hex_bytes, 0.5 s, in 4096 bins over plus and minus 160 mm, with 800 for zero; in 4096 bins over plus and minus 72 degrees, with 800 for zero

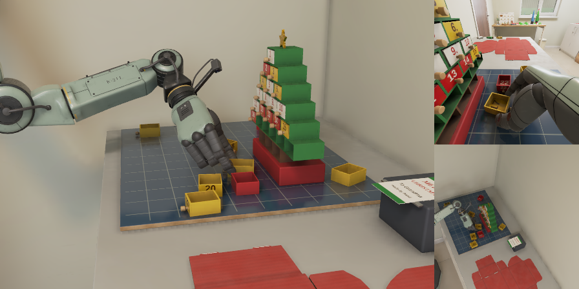R 23 328 885, 57 82 -5, -8 0 -100, 29, tips 19 23 149, 20 90 150, 8 52 90, -13 49 79. Base. Camera 363, 0 31 95, 100 1 0

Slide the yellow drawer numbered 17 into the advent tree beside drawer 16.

7F780080E800800800EBC80086F7F580F7847EB8017FE7D67FE8017E6800800800
